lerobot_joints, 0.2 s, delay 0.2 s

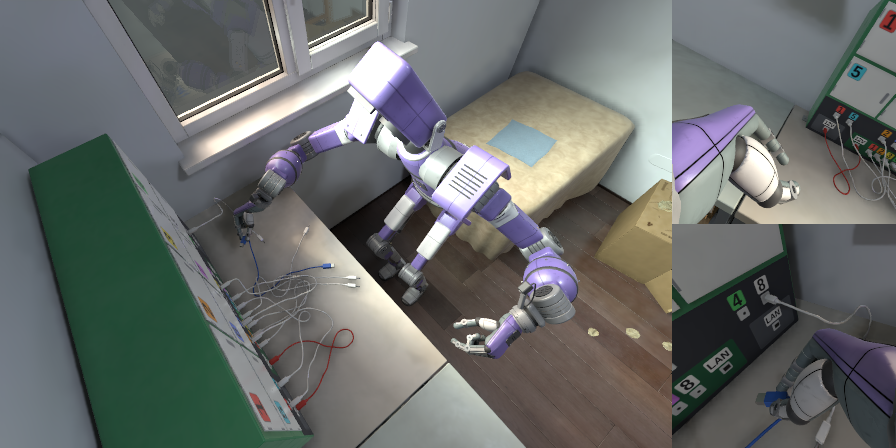R joints 65 49 -28 113 27 -84 116, 607 -276 84, 53 43 -73, 43 -88 -20, 3, tips 15 33 125, 16 58 127, 6 44 65, -10 42 58. L joints -4 36 66 126 95 -68 38, 359 402 163, 42 -73 -54, -86 -50 0, 12, tips 15 -27 124, 15 -66 126, 7 -43 74, -10 -40 66. Torso joints 344. Base. Camera 674 400 1006, -30 -45 -84, -76 64 -7
{"right_j1.pos": 65.4, "right_j2.pos": 48.8, "right_j3.pos": -28.0, "right_j4.pos": 112.6, "right_j5.pos": 26.5, "right_j6.pos": -83.6, "right_j7.pos": 115.7, "right_grip.pos": 4, "right_thumb_x.pos": 14.9, "right_thumb_y.pos": 32.6, "right_thumb_z.pos": 125.1, "right_index_x.pos": 16.4, "right_index_y.pos": 57.8, "right_index_z.pos": 126.5, "right_middle_x.pos": 6.3, "right_middle_y.pos": 44.4, "right_middle_z.pos": 65.3, "right_ring_x.pos": -10.5, "right_ring_y.pos": 42.5, "right_ring_z.pos": 57.7, "left_j1.pos": -3.8, "left_j2.pos": 36.5, "left_j3.pos": 66.4, "left_j4.pos": 125.9, "left_j5.pos": 95.0, "left_j6.pos": -67.7, "left_j7.pos": 37.5, "left_grip.pos": 13, "left_thumb_x.pos": 15.3, "left_thumb_y.pos": -27.5, "left_thumb_z.pos": 124.2, "left_index_x.pos": 15.1, "left_index_y.pos": -66.0, "left_index_z.pos": 125.7, "left_middle_x.pos": 6.6, "left_middle_y.pos": -43.5, "left_middle_z.pos": 74.1, "left_ring_x.pos": -10.0, "left_ring_y.pos": -40.3, "left_ring_z.pos": 66.3, "t1.pos": 343.9, "forward.pos": 0.0, "left.pos": 0.0, "turn_left.pos": 0.0}

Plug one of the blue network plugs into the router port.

{"right_j1.pos": 65.6, "right_j2.pos": 47.1, "right_j3.pos": -29.7, "right_j4.pos": 106.4, "right_j5.pos": 11.1, "right_j6.pos": -85.3, "right_j7.pos": 126.1, "right_grip.pos": 0, "right_thumb_x.pos": 15.8, "right_thumb_y.pos": 43.5, "right_thumb_z.pos": 122.1, "right_index_x.pos": 17.7, "right_index_y.pos": 47.6, "right_index_z.pos": 123.4, "right_middle_x.pos": 6.2, "right_middle_y.pos": 44.2, "right_middle_z.pos": 64.6, "right_ring_x.pos": -10.5, "right_ring_y.pos": 42.4, "right_ring_z.pos": 57.8, "left_j1.pos": -3.8, "left_j2.pos": 36.5, "left_j3.pos": 66.4, "left_j4.pos": 125.9, "left_j5.pos": 95.0, "left_j6.pos": -67.7, "left_j7.pos": 37.6, "left_grip.pos": 13, "left_thumb_x.pos": 15.0, "left_thumb_y.pos": -27.0, "left_thumb_z.pos": 124.9, "left_index_x.pos": 15.0, "left_index_y.pos": -66.4, "left_index_z.pos": 125.7, "left_middle_x.pos": 6.5, "left_middle_y.pos": -43.5, "left_middle_z.pos": 74.2, "left_ring_x.pos": -10.0, "left_ring_y.pos": -39.8, "left_ring_z.pos": 66.4, "t1.pos": 343.6, "forward.pos": 0.1, "left.pos": 0.1, "turn_left.pos": 0.0}
